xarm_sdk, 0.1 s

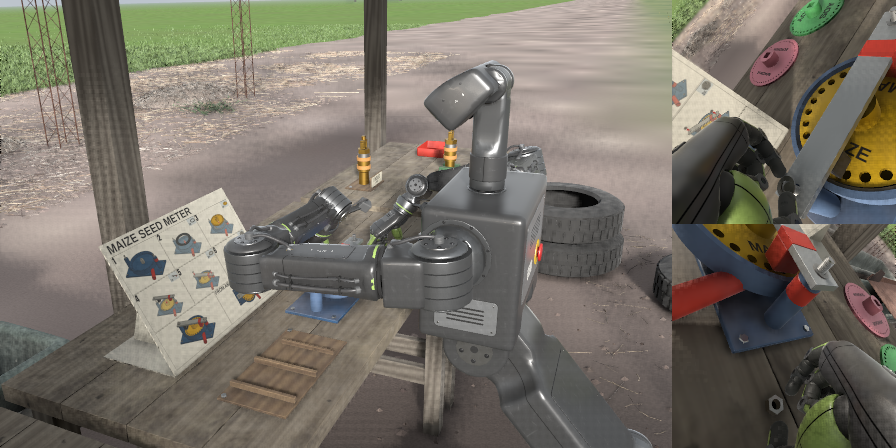R 381 -454 15, 0 0 -100, 78 63 0, 16, tips 17 26 107, 17 68 108, 7 44 74, -10 40 66, -21 39 59. L 431 -111 112, 1 -2 -100, -87 49 -2, 6, tips 17 -31 107, 18 -61 108, 6 -44 67, -10 -42 60, -22 -40 54. Base. Camera -180 1049 714, 40 -85 -35, -91 -42 -2
right.set_servo_cartesian([380.9, -453.8, 14.8, 180.0, 0.3, 128.9])
right.set_gripper_position(138)
right.move_thumb(17.3, 25.5, 106.5)
right.move_index(17.0, 68.5, 108.1)
right.move_middle(6.6, 43.8, 74.3)
right.move_ring(-9.9, 40.4, 65.6)
right.move_little(-21.2, 39.2, 59.5)
left.set_servo_cartesian([431.3, -110.7, 111.9, -179.0, -0.7, -119.1])
left.set_gripper_position(57)
left.move_thumb(17.1, -30.7, 107.0)
left.move_index(18.3, -60.5, 108.1)
left.move_middle(6.3, -43.7, 67.4)
left.move_ring(-10.3, -41.7, 59.9)
left.move_little(-21.7, -40.2, 54.4)
base.move(0.0, 0.0, 0.0)

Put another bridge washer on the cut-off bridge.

right.set_servo_cartesian([381.0, -453.9, 14.6, 180.0, 0.3, 129.0])
right.set_gripper_position(142)
right.move_index(16.9, 68.9, 108.8)
right.move_middle(6.6, 43.8, 73.8)
right.move_ring(-9.9, 40.4, 65.4)
right.move_little(-21.0, 39.2, 59.5)
left.set_servo_cartesian([431.5, -111.0, 108.3, -179.1, -0.6, -119.1])
left.set_gripper_position(29)
left.move_thumb(17.0, -32.6, 105.3)
left.move_index(19.0, -56.8, 106.1)
left.move_middle(6.3, -43.7, 67.5)
left.move_ring(-10.5, -41.5, 59.5)
left.move_little(-21.3, -40.1, 54.6)
base.move(-0.1, 0.0, 0.0)
